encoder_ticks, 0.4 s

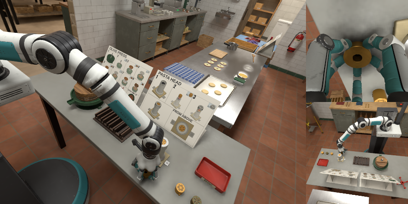R joints 68 73 61 0 46 -2, 309 -621 17, 0 0 -100, 40 -91 0, 47, tips 0 -29 147, 29 -9 146, 19 27 146, -19 27 146, -30 -10 147. Torso joints 824. Base. Camera -33 -778 739, 68 37 -63, 57 -81 14
2824,2875,2741,2048,2574,2025,47,0,-29,147,29,-9,146,19,27,146,-19,27,146,-30,-10,147,824,0,0,2048

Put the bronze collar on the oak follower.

2824,2860,2754,2048,2576,2024,31,0,-15,141,12,-4,139,8,11,139,-8,10,139,-11,-3,138,824,0,0,2048
